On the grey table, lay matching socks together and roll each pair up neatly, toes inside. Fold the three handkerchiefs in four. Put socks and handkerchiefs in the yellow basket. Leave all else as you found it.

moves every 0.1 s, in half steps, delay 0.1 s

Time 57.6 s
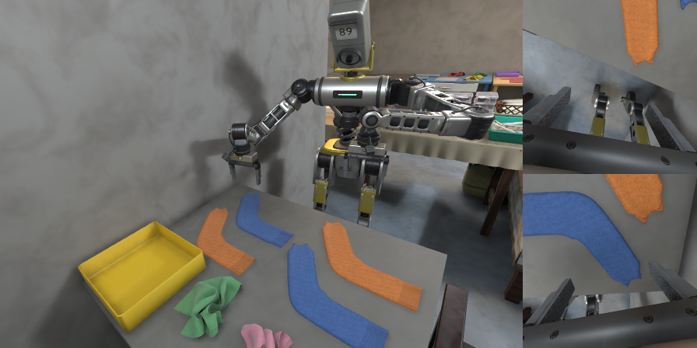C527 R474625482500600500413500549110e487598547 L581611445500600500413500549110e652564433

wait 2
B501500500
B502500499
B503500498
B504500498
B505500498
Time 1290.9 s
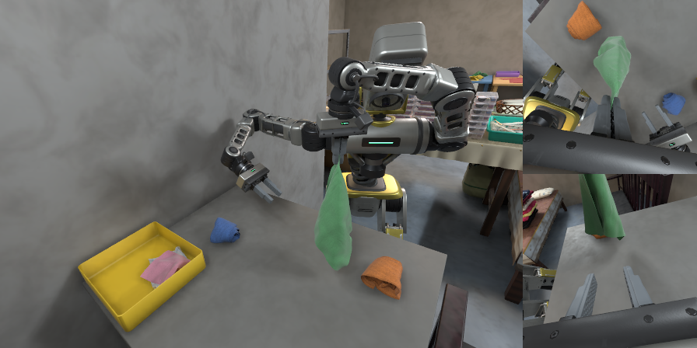C527 R504612426568550446438500422040e486572523 L544571399499599511400499499002e613533409

L502498500508468503500
L502500500508468503500
L502500500508468503500e520504480
L500500500508468505500
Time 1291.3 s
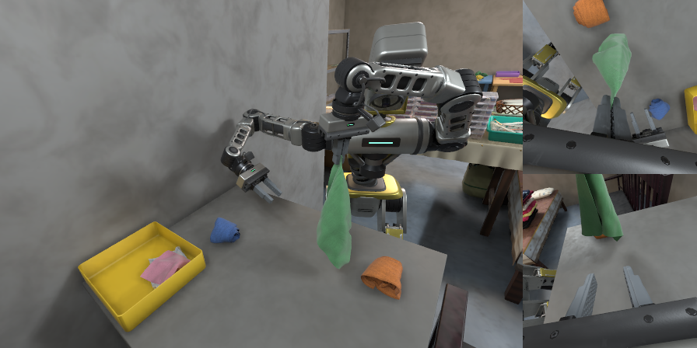C527 R504612426568550446438500422040e486572523 L545571399494598517404499473002e616534406

L502500500508468505500
L502500502508468503500
L502500500508468503500e522506482
L500500500508470505500
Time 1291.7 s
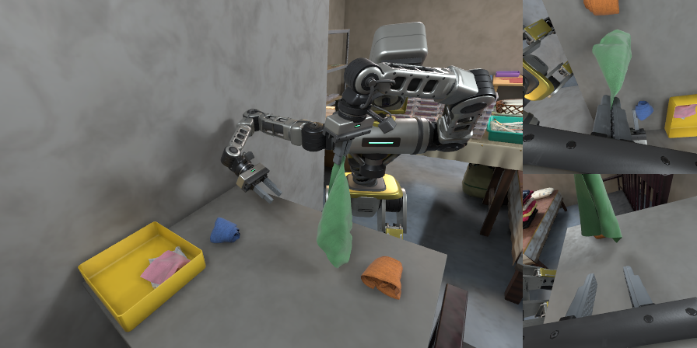C527 R504612426568550446438500422040e486572523 L545571399487597520413499451002e621534403

L502500500508470505500
L502498500506470503500e523500488
L502498500504476502500
L500500500504486502500
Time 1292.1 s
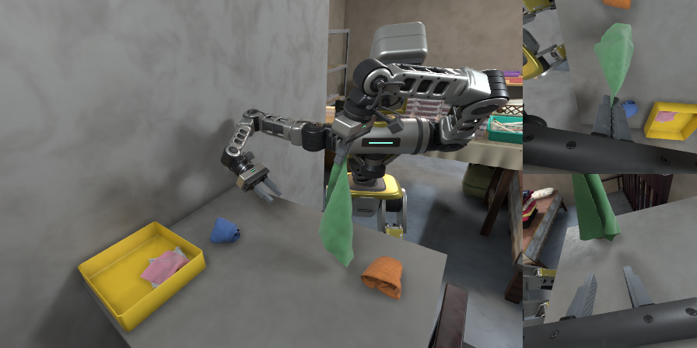C527 R504612426568550446438500422040e486572523 L545571399480596521426499432002e626534399

L500500500502494500500
hold
hold
hold
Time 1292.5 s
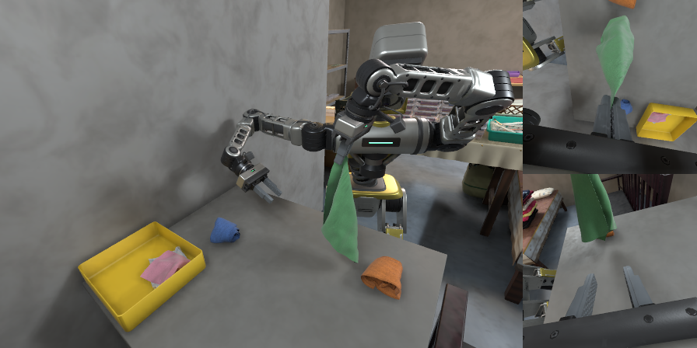C527 R504612426568550446438500422040e486572523 L545571399478595522431500428002e627534399

hold
hold
hold
hold
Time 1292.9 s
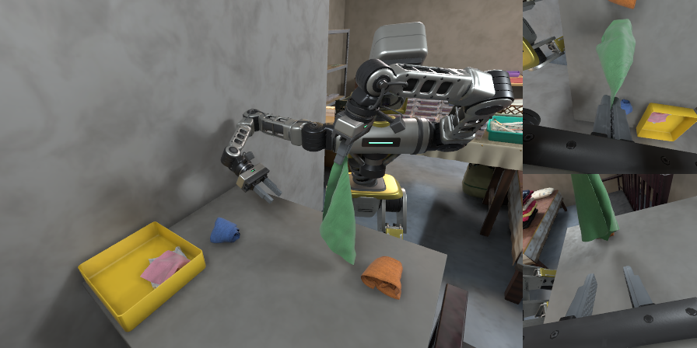C527 R504612426568550446438500422040e486572523 L545571399478595521431500428002e627534399

hold
hold
hold
hold
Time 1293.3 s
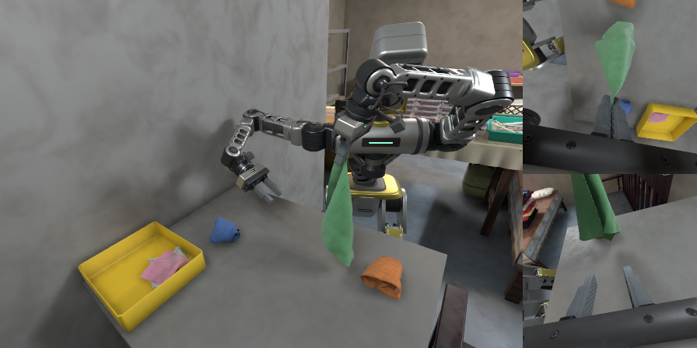C527 R504612426568550446438500422040e486572523 L545571399478595521431500428002e627534399

hold
hold
hold
hold
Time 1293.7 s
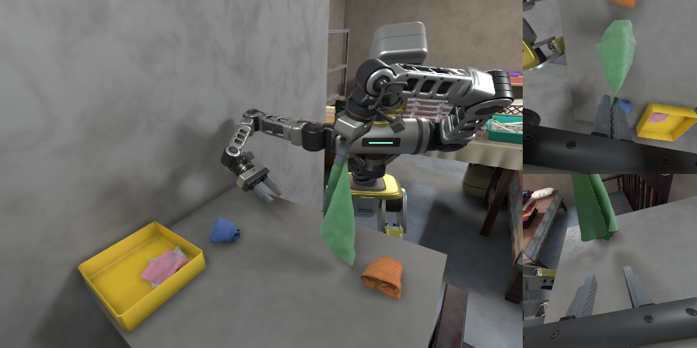C527 R504612426568550446438500422040e486572523 L545571399478595521431500428002e627534399

hold
hold
hold
hold
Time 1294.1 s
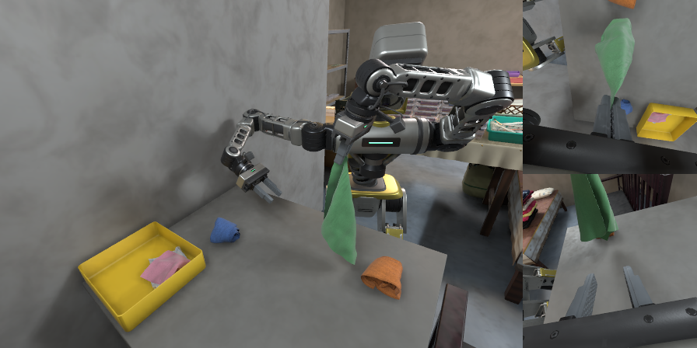C527 R504612426568550446438500422040e486572523 L545571399478595521431500428002e627534399

hold
hold
hold
hold
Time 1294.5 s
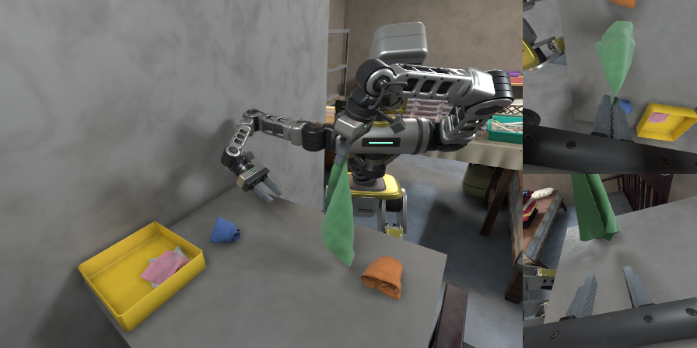C527 R504612426568550446438500422040e486572523 L545571399478595521431500428002e627534399

hold
hold
hold
hold
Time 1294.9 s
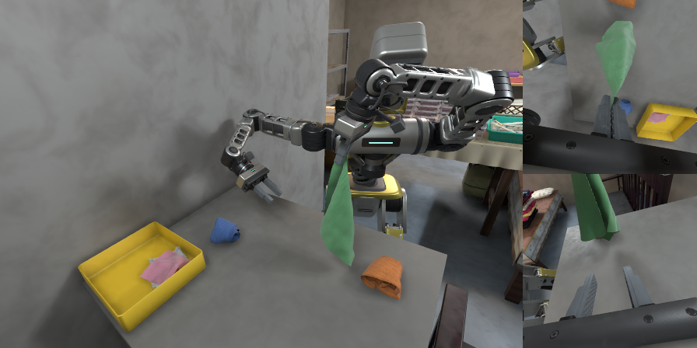C527 R504612426568550446438500422040e486572523 L545571399478595521431500428002e627534399

hold
hold
hold
hold
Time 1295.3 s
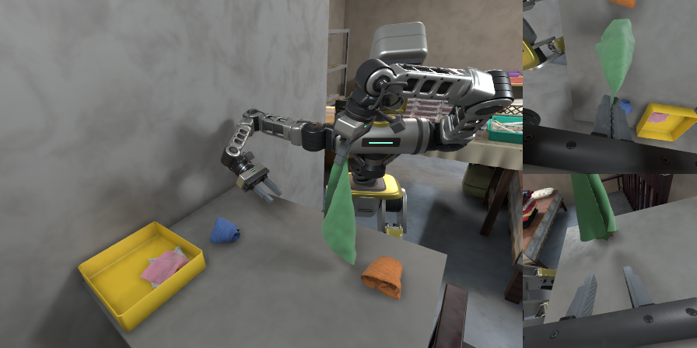C527 R504612426568550446438500422040e486572523 L545571399478595521431500428002e627534399

R502502496500496498496
R503506488498492496500
R504510476497484494496
R507512469497478494500
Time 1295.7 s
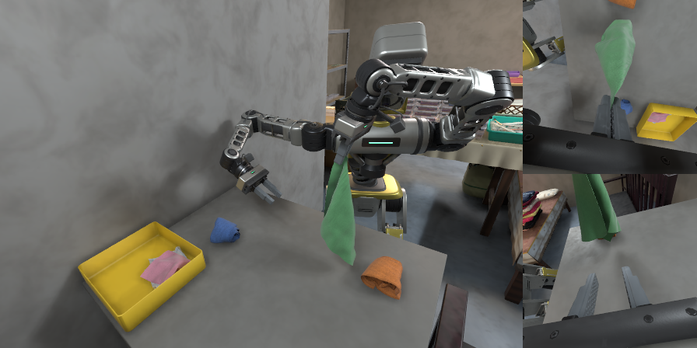C527 R504613424571549449441500419032e485573521 L545571399478595521431500428002e627534399

R510514465497476492496
R511516465497476492500
R511514467497476492496
R513512469497474492500
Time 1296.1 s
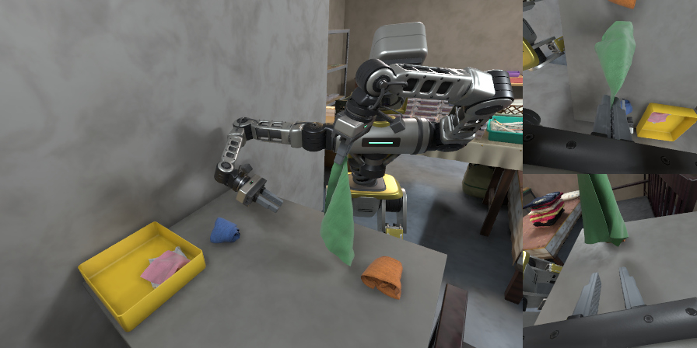C527 R506616417582543462457501410024e476576508 L545571399478595521431500428002e627534399

R515512471497474492500
R517512472495476491500
R521512474495476491500
R522510478497476492500
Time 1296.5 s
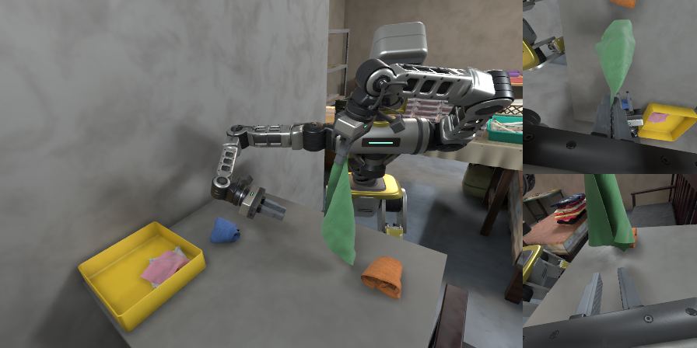C527 R510619410590536477475501403024e471580494 L545571399478595521431500428002e627534399

R524510480499476492500
R524510480501474492500
R526510478501474492500
R526508478501476492500
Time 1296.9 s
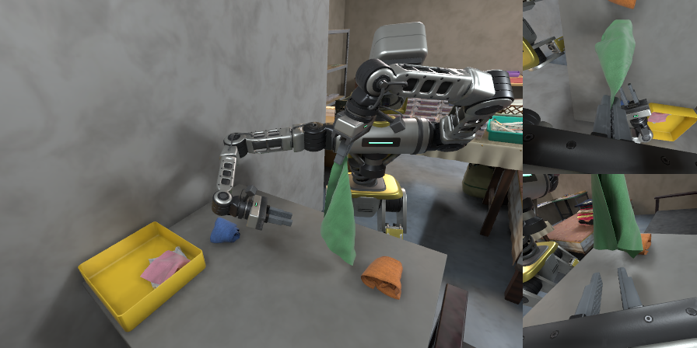C527 R515621406595530495494501400024e469584480 L545571399478595521431500428002e627534399

R528508481501476492500
R528508481501474492500
R528508481501474492500
R528508481501476492500
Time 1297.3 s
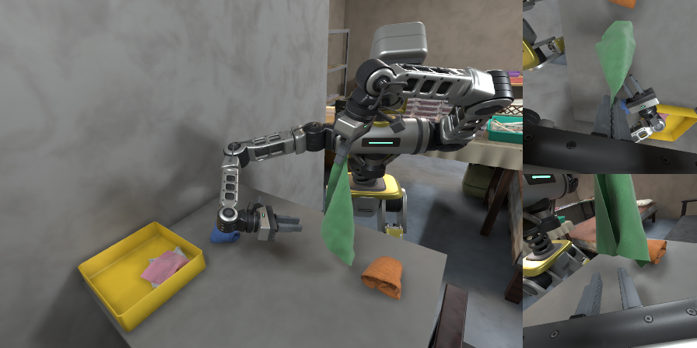C527 R521623401596524513513501401024e470588465 L545571399478595521431500428002e627534399

R530506483501476492500
R528506483501476492500
R521504486501482494500
R515502491500488496500
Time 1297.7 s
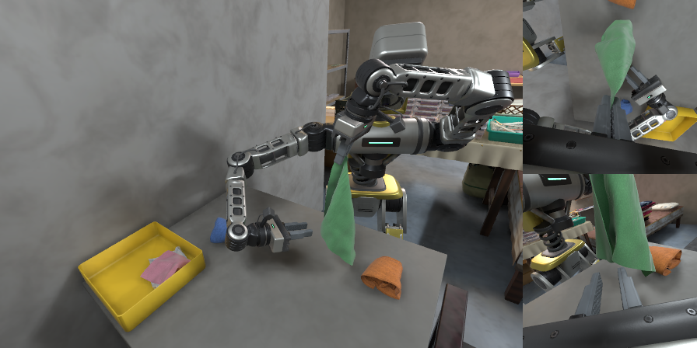C527 R527624398594518530530501405024e475592451 L545571399478595521431500428002e627534399

hold
hold
hold
hold
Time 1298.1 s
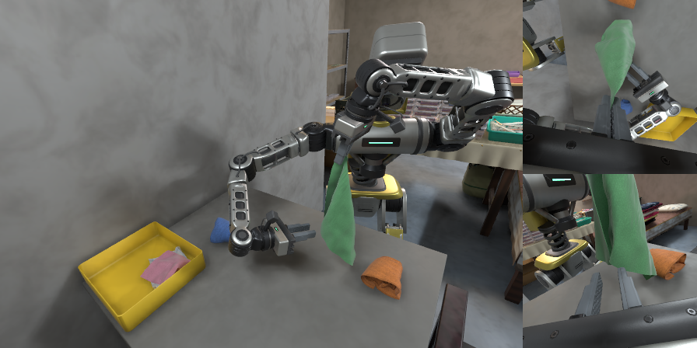C527 R528624397593517533534501406024e476593448 L545571399478595521431500428002e627534399

hold
L502500500502500502500
L504500498505502507500
L506500499513504511500
L508502499517506516500
